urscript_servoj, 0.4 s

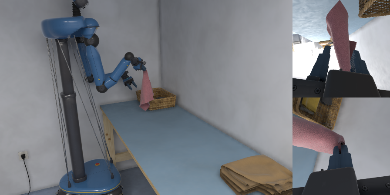R joints 21 1 140 40 -96 -128, 496 -218 423, 71 42 -56, 40 40 82, 3. L joints 0 0 96 61 -83 80, 477 20 219, 17 -87 -47, 94 1 33, 42. Torso joints 843. Base. Camera -343 -2194 788, 38 88 -28, 91 -41 -5
servoj([0.3579, 0.0221, 2.4368, 0.7058, -1.6763, -2.2305]) # right
rq_move(247) # right
servoj([-0.0077, 0.0045, 1.6829, 1.0581, -1.4452, 1.3927]) # left
rq_move(142) # left
set_torso([0.843])
set_base([0.000, 0.000, 0.0000])

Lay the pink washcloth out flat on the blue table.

servoj([0.4121, 0.0492, 2.3939, 0.8497, -1.7400, -2.3596]) # right
rq_move(255) # right
servoj([-0.0358, 0.0406, 1.5539, 1.1806, -1.3880, 1.3924]) # left
rq_move(150) # left
set_base([0.000, 0.000, 0.0002])
